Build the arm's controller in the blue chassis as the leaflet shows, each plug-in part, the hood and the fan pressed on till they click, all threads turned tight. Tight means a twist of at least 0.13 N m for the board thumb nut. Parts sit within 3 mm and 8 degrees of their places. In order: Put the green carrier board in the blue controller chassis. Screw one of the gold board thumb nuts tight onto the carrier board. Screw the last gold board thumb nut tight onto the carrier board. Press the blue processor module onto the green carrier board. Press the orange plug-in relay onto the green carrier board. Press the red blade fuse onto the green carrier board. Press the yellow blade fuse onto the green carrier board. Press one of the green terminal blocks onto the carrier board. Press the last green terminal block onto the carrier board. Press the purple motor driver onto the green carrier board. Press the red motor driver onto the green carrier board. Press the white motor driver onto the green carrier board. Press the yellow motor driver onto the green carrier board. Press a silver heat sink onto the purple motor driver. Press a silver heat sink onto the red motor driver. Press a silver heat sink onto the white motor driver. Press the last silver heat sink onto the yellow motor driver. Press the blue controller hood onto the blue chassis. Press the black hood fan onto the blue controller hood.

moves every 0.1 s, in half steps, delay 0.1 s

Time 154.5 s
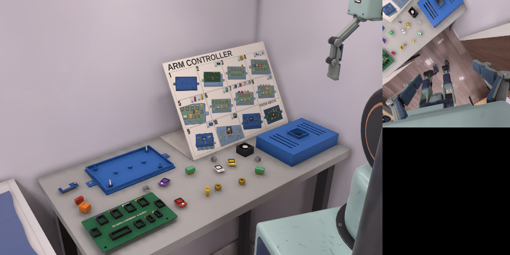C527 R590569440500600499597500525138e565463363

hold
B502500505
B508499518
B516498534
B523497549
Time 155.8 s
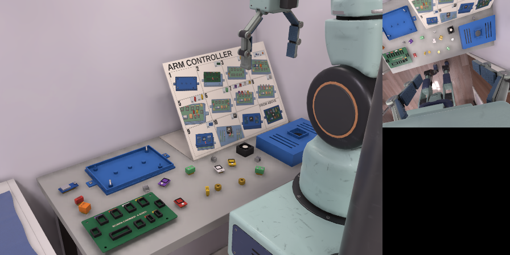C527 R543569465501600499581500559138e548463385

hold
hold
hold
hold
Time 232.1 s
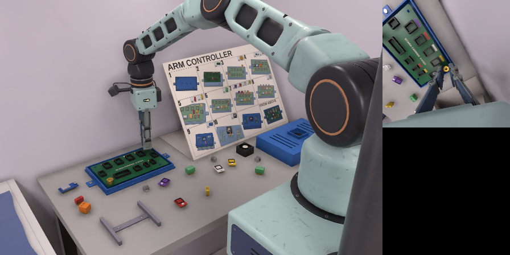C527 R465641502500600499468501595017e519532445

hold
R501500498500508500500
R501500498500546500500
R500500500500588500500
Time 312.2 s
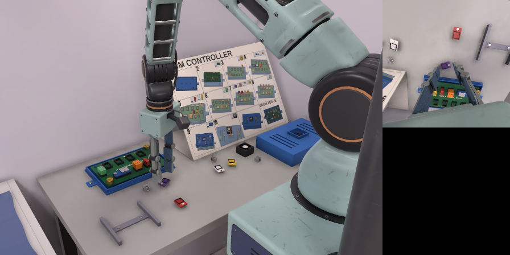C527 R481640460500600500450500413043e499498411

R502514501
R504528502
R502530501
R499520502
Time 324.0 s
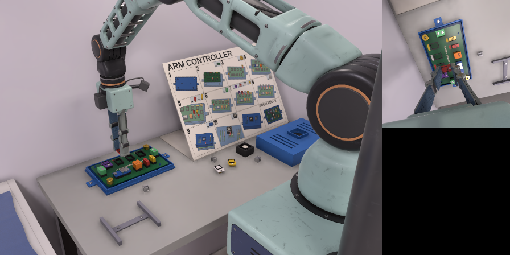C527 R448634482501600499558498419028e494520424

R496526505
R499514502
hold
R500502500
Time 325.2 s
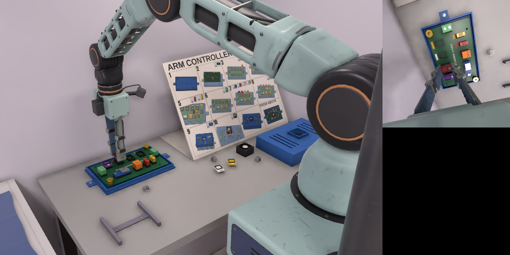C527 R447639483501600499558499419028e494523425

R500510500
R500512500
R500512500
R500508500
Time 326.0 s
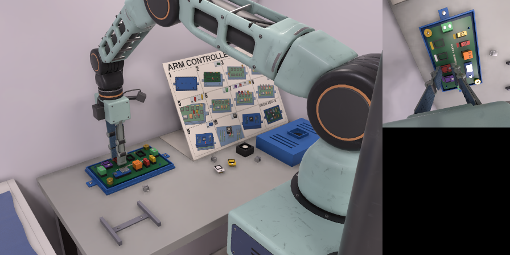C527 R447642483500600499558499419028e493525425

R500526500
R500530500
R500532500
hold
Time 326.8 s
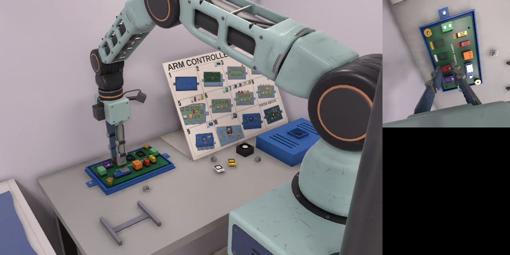C527 R447642483500600499558499419028e493526425

R500496500
hold
hold
R500496500500500500510
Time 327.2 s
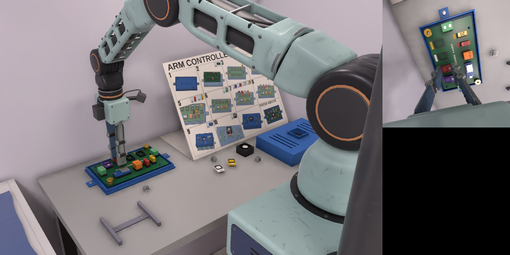C527 R447642483500600499558499419028e493525425

hold
hold
hold
hold
hold
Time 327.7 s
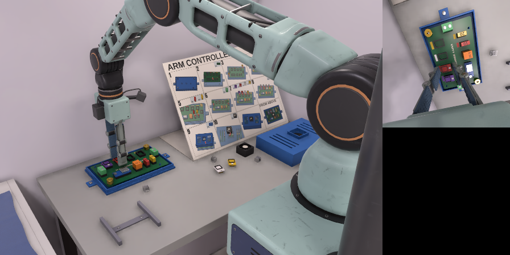C527 R447642483500600499558499419039e493525425

R503478499
R510458498500500500504
R542456495500502500500
R578470492500506500500
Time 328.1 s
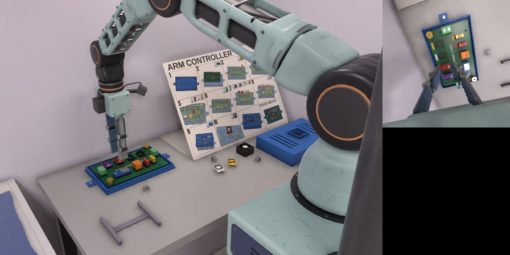C527 R451635483500600500558499418043e496517424

R603482490500510500500e552428502
R611494487498510499500e556438504
R618500488498510499500
R616502487498508499500
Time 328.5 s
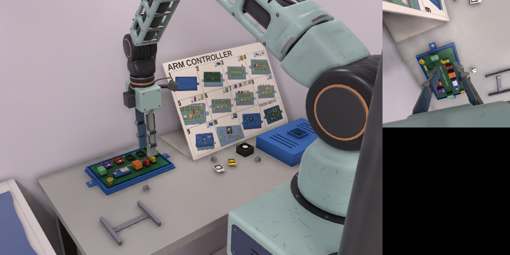C527 R474633481500600500552500414043e507503424

R619502486500508500500
R616500487501510498500
R616500487499510497500
R611502487498510499500
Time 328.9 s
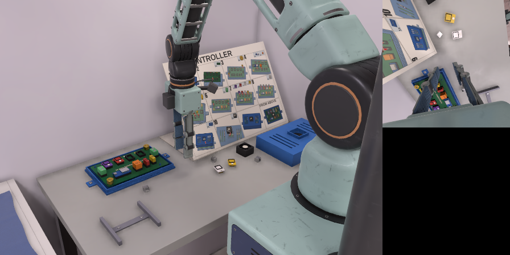C527 R500633478500600500546500411043e519494425

R604504488498508499500
R588510490501506498500
R555526495501504498500
R523536497
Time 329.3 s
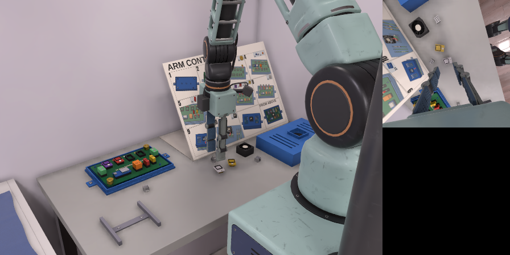C527 R519635476499600501541501409043e528492428

R504530500
R500516500
hold
R499502502
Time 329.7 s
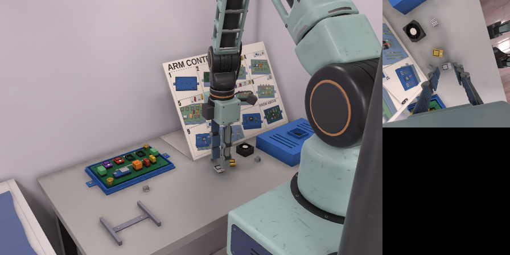C527 R519640476500600500541500409043e528495430

hold
hold
hold
R496514498500502500500
R495526497
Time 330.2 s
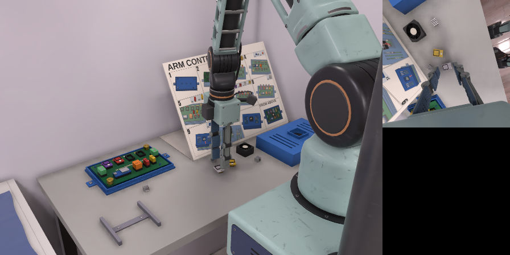C527 R519640476500600500541500409043e527496430

R496528498
R500520500
R500510500
hold
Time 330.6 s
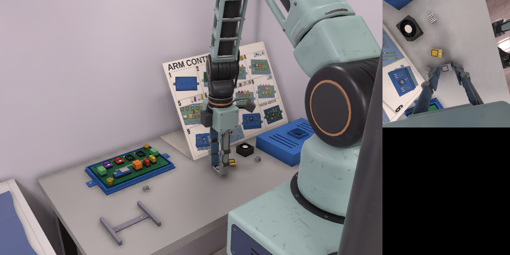C527 R519645476500600500540500408043e526499432

hold
R501500498500500500460
R500500500500500500460
R500500500500500500460
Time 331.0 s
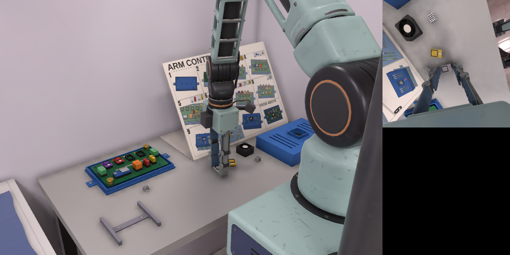C527 R519645476500600500540500408030e526499432

hold
hold
hold
hold
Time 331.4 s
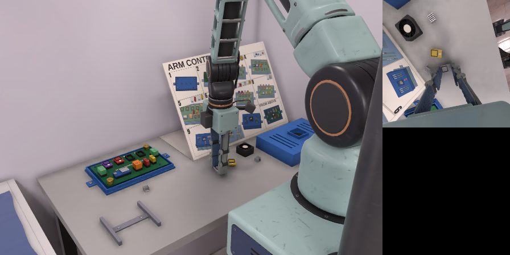C527 R519645476500600500540500408029e526499432

hold
R500478500
R497456501
R480436504500498500500
R459436508498496499500
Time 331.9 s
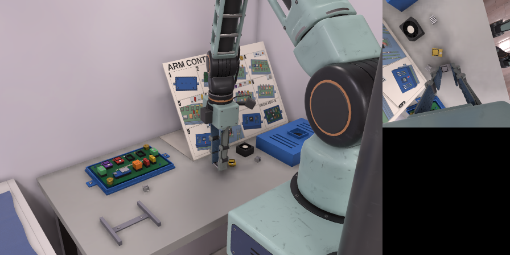C527 R518639476500600500540500409029e527493428

R426458517498494499500
R400488522498490499500
R386502523498490499500e450534503
R384502522500490500500
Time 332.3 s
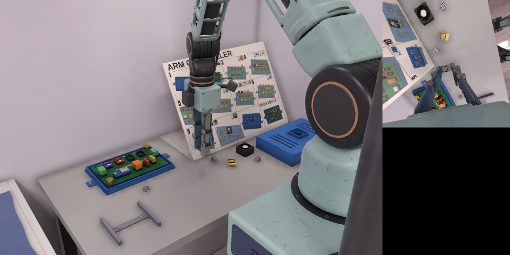C527 R500632479501600499546499411029e517496426

R388500523502490501500
R387500525501490503500
R388500523501488503500
R390500524502490501500
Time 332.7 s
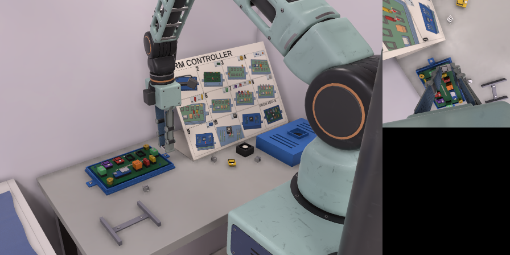C527 R476632484501600499552499415029e506507426

R400504520502492501500
R420510516501492503500
R449522510501494503500
R480532504
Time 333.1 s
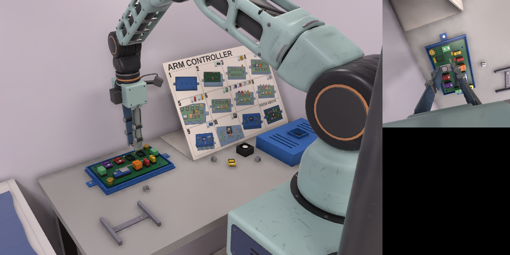C527 R456633488501600499558499418029e499519427

R495528502
R499514502
R500506500
hold
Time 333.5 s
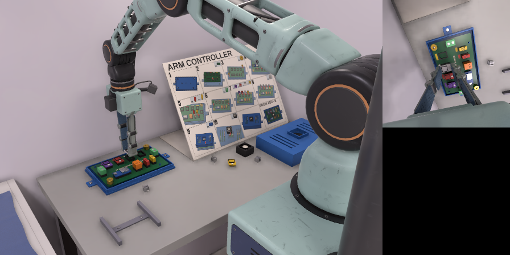C527 R454638488500600499558499419029e498522428

hold
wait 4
R500504500
R500508500
R500510500
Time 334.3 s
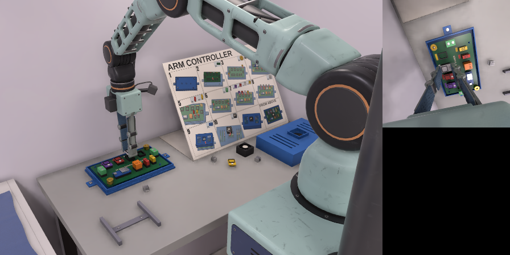C527 R454639488500600499558499419029e498522428

R497510501
R498510499
R500512500
hold
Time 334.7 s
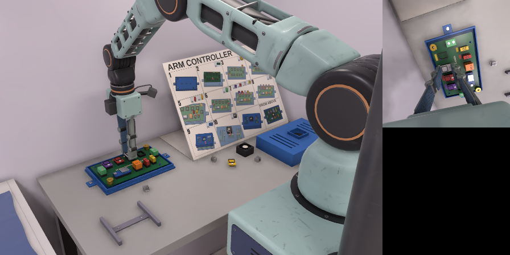C527 R454641488500600500558499419029e497524428

hold
hold
R500512500
R500520500
R500526500
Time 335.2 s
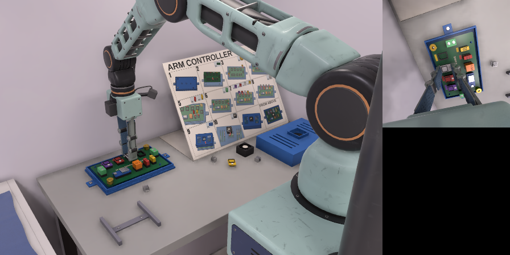C527 R454642489500600500558500419029e497525429

R500530500
R502530501
hold
hold
R500518500
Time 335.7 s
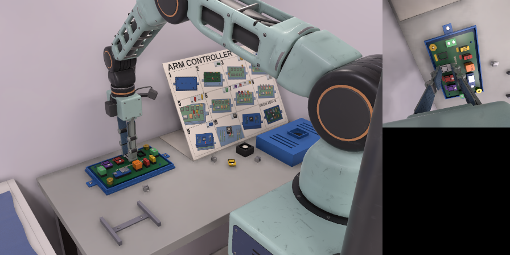C527 R454642488500600500558500419029e497525429

R500506500
R502500501
R502496501
hold
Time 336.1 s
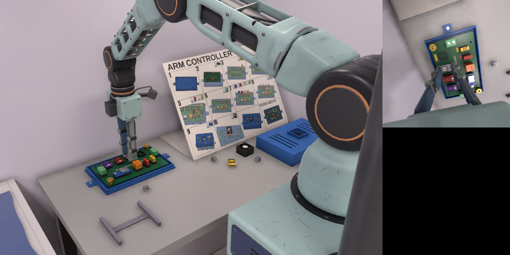C527 R454642488500600500558500419029e497524428

hold
R500496500500500500510
hold
hold
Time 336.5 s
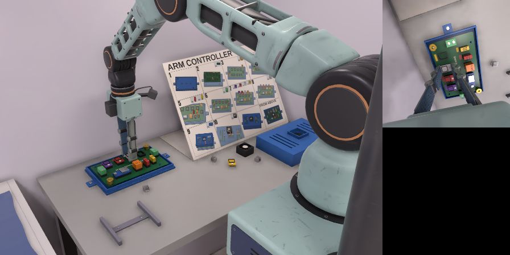C527 R454641489500600500558500419037e497523428

hold
hold
hold
R503478499
R511456496500502500504
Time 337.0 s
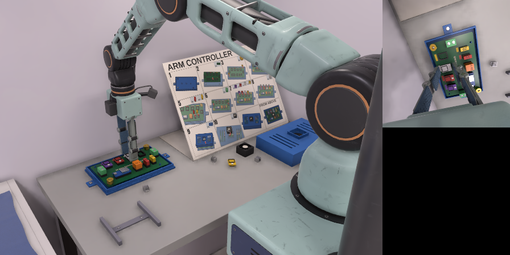C527 R454641488500600500558500419039e498522428

R543452489500510500500
R578466479500518500500
R605478473500524500500
R612488472498526499500
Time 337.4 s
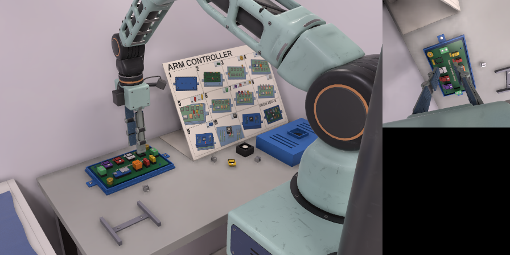C527 R466632485500600500550501413043e504506425

R614494473498526499500
R615498480498526499500
R620502487498526499500
R619506495498526499500
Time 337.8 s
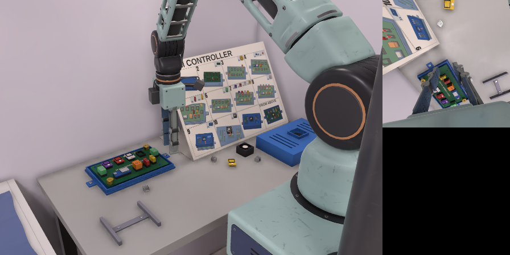C527 R488631481500600500534500406043e512497423

R617510503498526499500
R616514511501526498500e555494523
R605516515501524498500e550500525
R590518515498520499500
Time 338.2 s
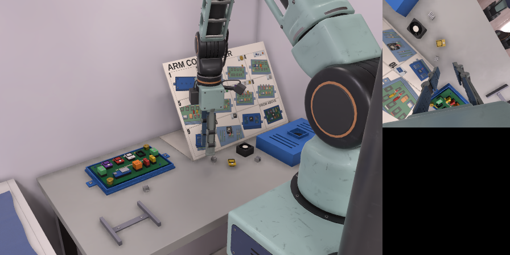C527 R517633482500600501512501401043e527494428

R564526509498514499500
R534530507500508500500
R514524504
R502512501
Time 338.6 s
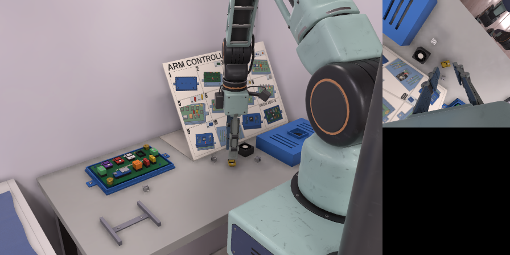C527 R529638484499600500503500400043e531497433

R500506500501500498500
hold
hold
hold
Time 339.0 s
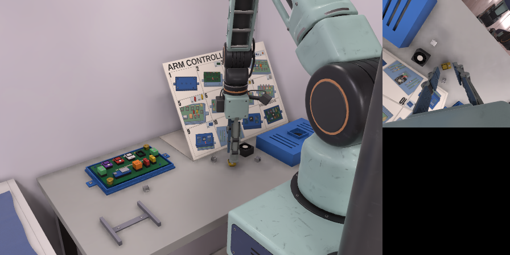C527 R529640484500600500503500400043e530498433

R498514499
R497528501
R497530501
R500520500
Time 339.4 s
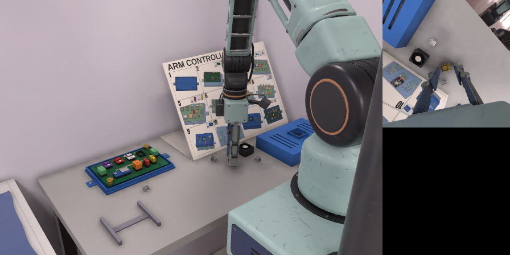C527 R529644484500600500503500400043e530501435

R500510500
R500504500
hold
R500500500500500500460
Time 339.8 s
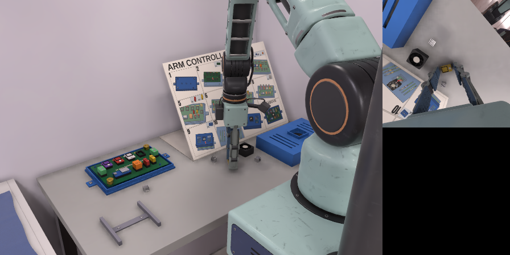C527 R529646484500600500503500400043e530502436

R500500500500500500460
R500500500500500500460
R500500500500500500467
hold
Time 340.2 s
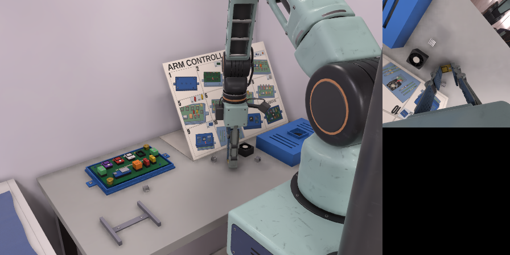C527 R529646484500600500503500400029e530502436

hold
hold
hold
R500476500
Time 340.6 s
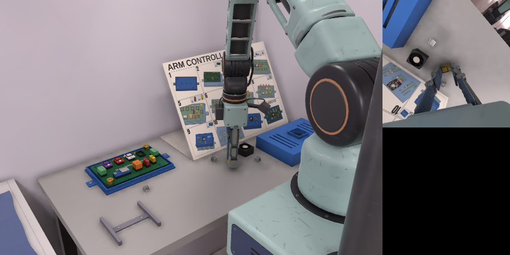C527 R529646484500600500503500400028e530502436

R495454497
R470442493500492500500
R441446490500484500500
R410460490498478499500
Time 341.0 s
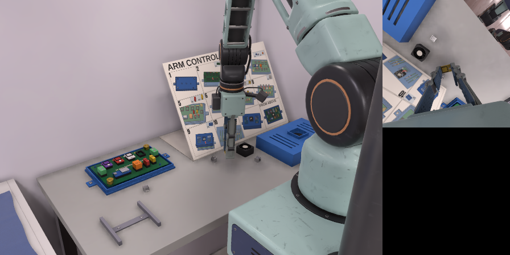C527 R522635483500600501509501400028e527494429

R390476489498474499500
R386490494498472499500
R381494500500470500500
R383496515500470500500
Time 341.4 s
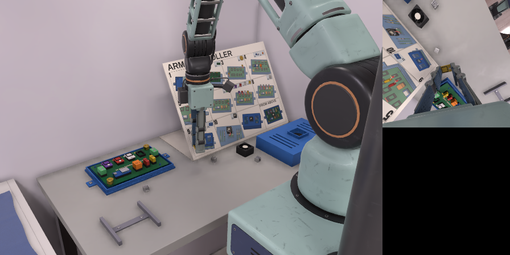C527 R498631481501600500529499404028e516496425

R385500524499470502500
R389504535499472502500
R395506542501474503500
R406508541502476501500
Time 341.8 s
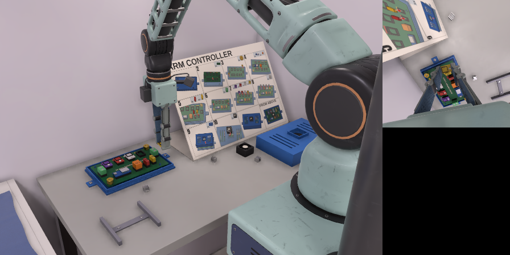C527 R473631488501600499549498413028e506508427

R424514536502480501500
R449526525501488503500
R479534512501494503500
R496526505
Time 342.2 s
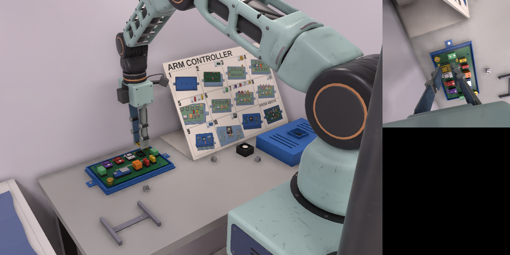C527 R462637494501600499558498419028e501521431

R499512502
hold
R500502500
hold
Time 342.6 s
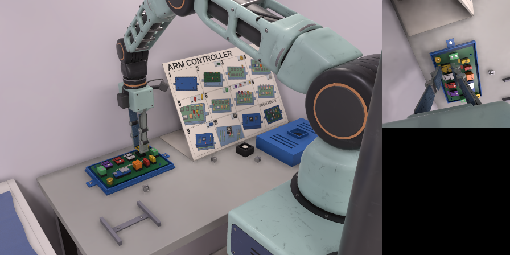C527 R462638494500600499558499419028e501522431

R500502500
hold
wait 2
R500504500
R500508500
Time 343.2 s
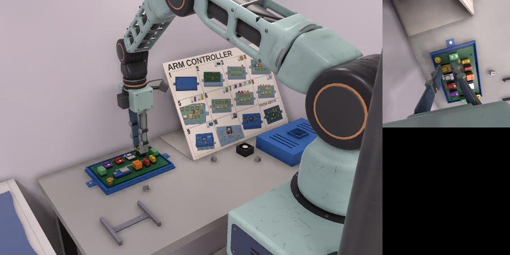C527 R462639494500600499558499419028e501522431

R500510500
R500508500
R500510500
R500512500
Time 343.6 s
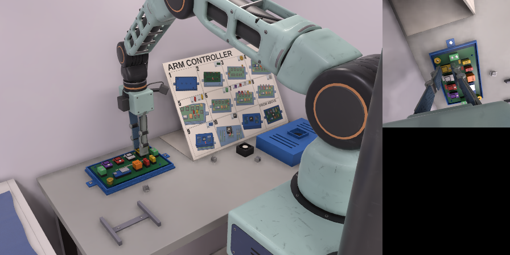C527 R462641494500600499558499419028e501523431

hold
hold
hold
R500512500
R500520500
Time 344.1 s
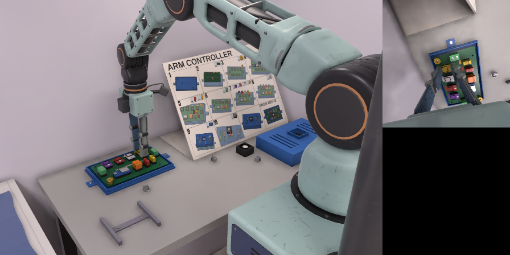C527 R462642494500600499558499419028e501524432

R500526500
R500530500
R500530500
hold
